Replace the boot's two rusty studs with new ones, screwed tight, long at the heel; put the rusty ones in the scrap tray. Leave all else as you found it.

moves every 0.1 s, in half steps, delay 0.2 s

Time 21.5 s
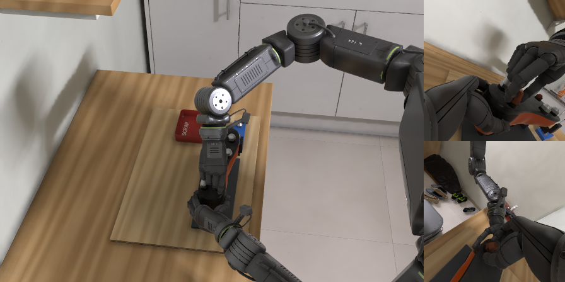C542 R502740473501600499502499400015t513520604i513558605m505536561r492534552l482533548e555682541 L498751472513526596599500487059t513495605i517423606m504424605r489425602l477427592e574749380

Rr500500502
R502498500500514502500r500500502l500500501
R502498500502538502500
R502500500504566502500l501499501e519466525
R502500500504588502500
R502498500500602502500e514418509
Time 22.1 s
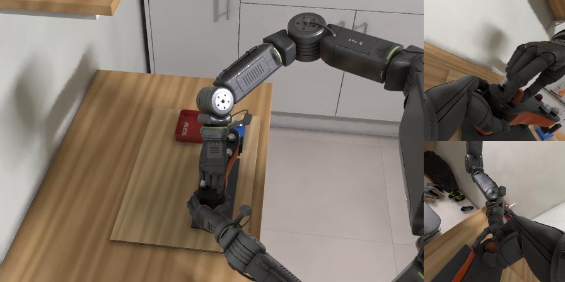C542 R502740473500600500489500401015t513520604i513558605m505536562r492534555l482533549e557680544 L498751472513526596599500487059t513495605i517423606m504424605r489425602l477427592e574749380

R504498498498602500500e508432500
R506496496498600500500e504474500
R504498496498604500500
R500496498498618502500
R498496500498630504500
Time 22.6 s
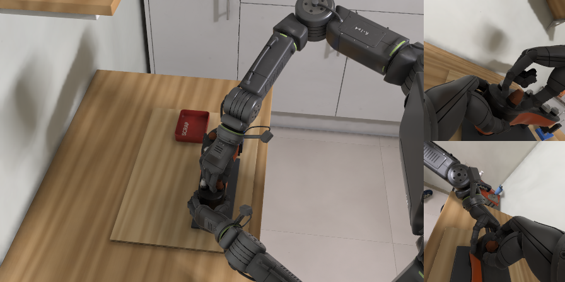C542 R503741473501600502426502433015t513520604i513558605m505536562r492534556l482533550e559670545 L498751472513526596599500487059t513495605i517423606m504424605r489425602l477427592e574749380

R498496498500638504500e452510438
R498496498502640502500e440468401
R500498498502640502500e437434371
R500496500504640502500i499501500e446416350
R500496502504640500500e461412336
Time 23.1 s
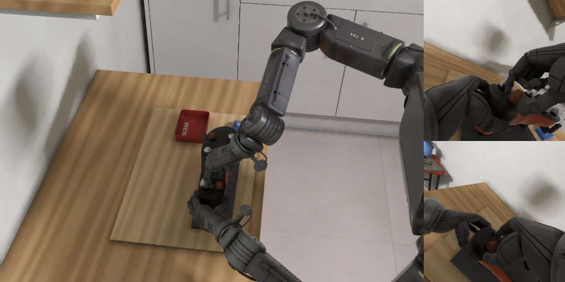C542 R502740473502600499403502523014t513520604i513558605m505536562r492534556l482533550e550668531 L498751472513526596599500487059t513495605i517423606m503424605r489425602l477427592e573749380

R500496502504642500500e477422331
R502494502504642500500e491440335
R502494500502632500500i500499500e500464352
R502494498502610500500t500504499i501495499r500500499e505482378
R500494496500580500500t499500500i500499500r499500500e505496414
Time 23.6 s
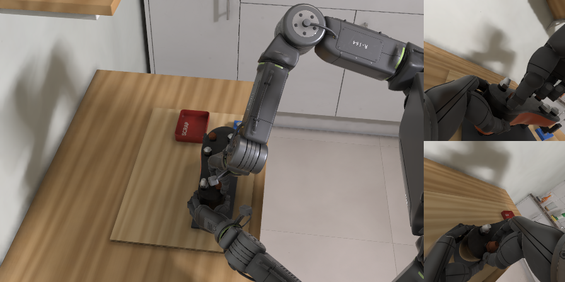C542 R502741473501600500470500595015t513520604i512559605m505536562r492534556l482533550e545653498 L498751472513526596599500487059t513495605i517423606m504424605r489425602l477427592e573749381

R500496498500544500500t499503500i500496500r500500501
R502498500500506500500r500500501
R504498502500462500500i500496500e499496528
R504498502500424500500t500503500i500497500e495500568
R502498500498392500500e501492586
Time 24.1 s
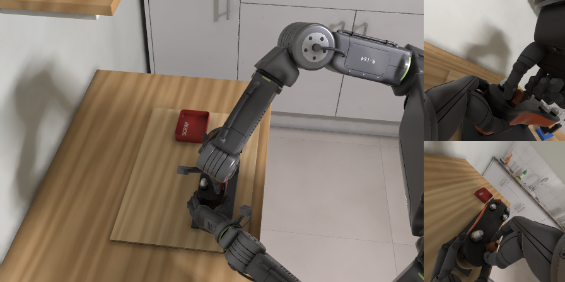C542 R502740473501600500511500599010t512523604i513554605m505536562r492534556l482533550e546651488 L498751472513526596599500487059t513495605i517423606m504424605r489425602l477427592e574749380

R502498500498374500500t500501500r500500499
R504500500498364500500t500508498i501491497m500500499r500500498l500500499e514492605
R504498498500360500500t501516495i503484494m500500497r500500497l500500498e517520635
R504500498498360500500t500518494i503482493l501500498e522540651
R504498500498360502500t500518494i503482493m500500497r500500497l501500498e534558657
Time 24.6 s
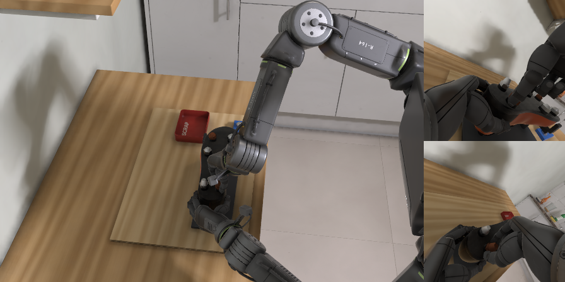C542 R502740473501600500434500575008t514524604i513552605m506536561r492534555l482533549e548650510 L498751472513526596599500487059t513495605i517423606m504424605r489425602l477427592e574749380

R504498502498360502500m500500497l501500498e544564648
R504498504498362502500r500500498e549552624 Lt502469495i499516500m500510500r501505500
R504498504500366500500m500500497r500500498l500500498e546544596
R504500504500372500500e535526563
R502500504498384502500t498515494m500500497r500500498l500500498e521516535
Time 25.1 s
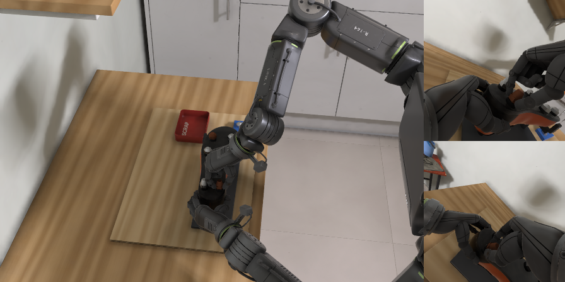C542 R502740472501600501402501481005t515526604i513551605m506536557r492533551l483533546e556660538 L498751472513526596599500487059t513495605i517423606m503424606r490425602l477427592e574749381

R498498502496398502500e513536529
R496498502496406502500e507584530
R498498502498396500500i503482493m500501499r500501498l500501499
R500498504498382500500
R502498502496382500500
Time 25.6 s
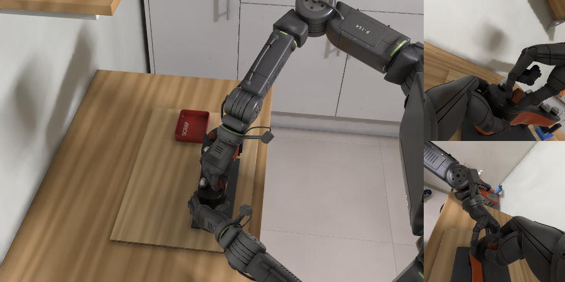C542 R502740473500600502447502415005t514526603i513551605m506536554r492533549l482533544e559672545 L498751472513526596599500487059t514495605i517422606m503424606r490426602l477427592e573749380

R502498500494392500500t499512496i503486495
R500498498496426500500t499505499i501495499 Lt499470495i501517500m500511499
R500498498498464500500t500499500i500501500
R502498498500510498500t500499500i499501500
R502500498500546498500t499499500i499501500e515486523
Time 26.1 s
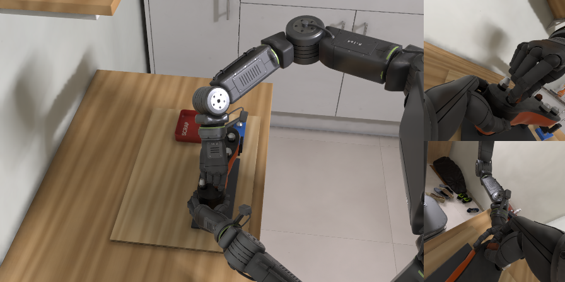C542 R502740473499600500518500402007t515525604i514552605m506537553r492534548l482534543e554683539 L498751472513526596599500486059t514495605i517422606m503423606r490425602l477427592e573749380

R502500500500584500500t499498500i500502500
R500500502500612502500t499497500i500503500
R502498500500620502500i500502499e525418525
R504496498498612502500t500499499
R508496496496606500500t499500500i500501500m500499503r500500502l500500501e504456498
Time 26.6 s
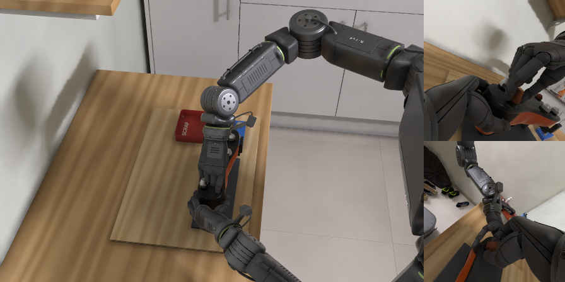C542 R501740473500600502469502405012t514522604i513556605m506537553r492534548l482534543e559675545 L498751472513526596599500487059t513495605i518422606m503423606r490425602l477427592e573749380

R506498496498614500500t499499501i500502501m500500505r500499503l501498502e496504496
R502498498498628502500m500500505l500499504
R496496500500638504500m500500505
R496494498500640504500r500500502e451510434
R498496498500640504500l500500502e440476403
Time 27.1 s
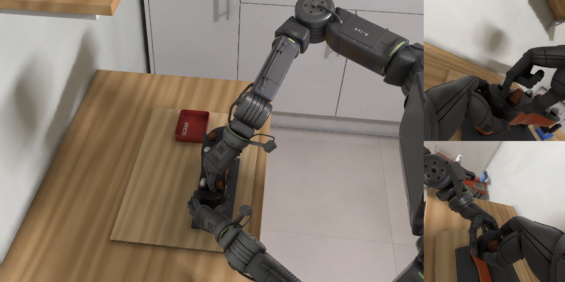C542 R503741473502600501407502462015t513521604i513559606m506537558r492533551l482532546e557672543 L498751472513526596599500487059t513495605i518422606m503423606r490425602l477427592e573749380

R500496498502640502500m499500502r500500502e439436375
R500498500502642502500r500500502e446412350
R500496500504642500500l501500501e461406332
R500496502504642500500m500500501r500500502e477418329
R502494502504636500500t500499500l500500501e490442339
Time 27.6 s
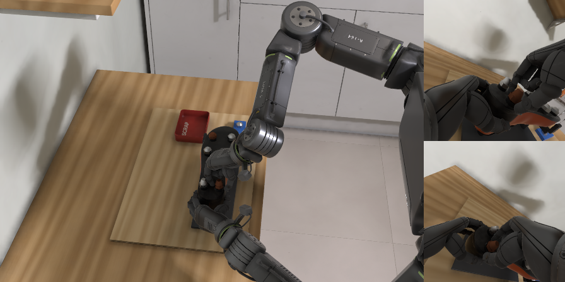C542 R502741473501600499421502561014t513520605i513558606m505536561r492533553l482532549e546660518 L498751472513526596599500487059t513495605i518422606m503423606r490425602l477427592e573749380

R502492500502618500500e499464366
R502494498502592500500r500501501e502486400 Lt499470495m501511498
R502494496500556500500
hold
hold
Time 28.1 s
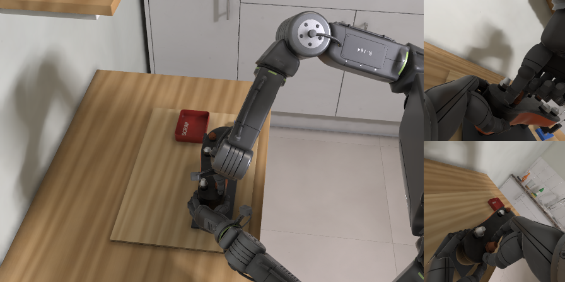C542 R502740473500600500496500600015t513520605i513558606m505536562r492533555l482532550e545652492 L498751472513526596599500487059t513495605i518422606m503423606r490425602l477427592e573749380

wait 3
R502500502
hold
hold
Lt501470495i499517499r500505500
hold
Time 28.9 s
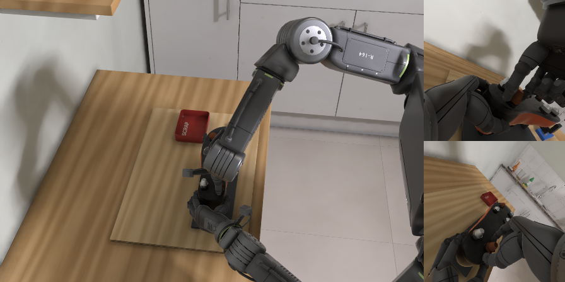C542 R502740473500600500502500600015t513520605i513558606m505536562r492534556l482532550e545652492 L498751472513526596599500487059t512495605i518423606m503424605r490425602l477427592e574749380

hold
R502500502500498500500
R504500502500482500500
R504500502502462500500e501498528
R504498502500434502500
R502498500500416502500t500503500i500498500
R504498500500416502500t500506499i500494499 Lt502469495m501510499
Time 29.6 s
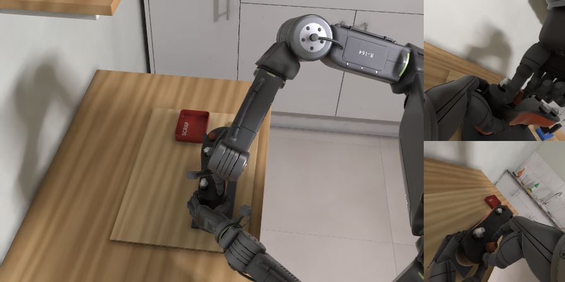C542 R502740473500600500483500598015t513520605i513558606m505536562r492534556l482532550e546651495 L498751472513526596599500487059t512495605i517423605m503424605r490425602l477427592e573749380

R504496500500432500500t500502500i500497500e508488542
R504498500500458500500t499504500i500495500
R502498500500476500500t499503500
R502500500500470500500t500502500i500499500e499512536
R502498500500452500500t501506499i501493498r500500499e501522566
